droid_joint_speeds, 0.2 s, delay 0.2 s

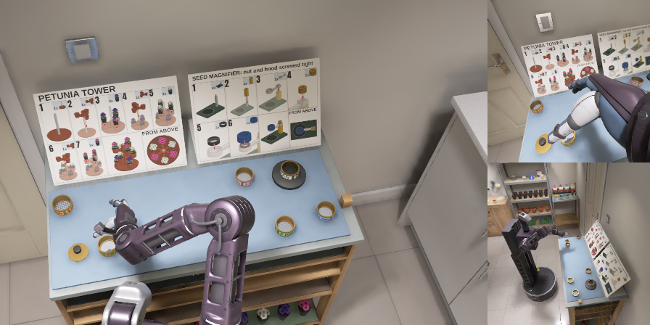R joints 134 10 -117 128 -130 58 -4, 433 130 226, 24 69 -68, 95 -32 0, 81, tips 13 -11 103, 20 89 104, 5 90 105, -9 34 56, -18 33 50. Torso joints 603. Base. Camera -326 -176 1551, 58 -3 -81, 1 -100 5

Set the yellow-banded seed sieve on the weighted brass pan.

[0.00, -0.01, 0.00, 0.01, 0.00, 0.01, 0.01, 0.00, 0.000, 0.000, 0.000, 0.000, 0.000, 0.000, 0.000, 0.000, 0.000, 0.000, 0.000, 0.000, 0.000, 0.000, 0.000, -0.088, 0.000, 0.000, 0.00]
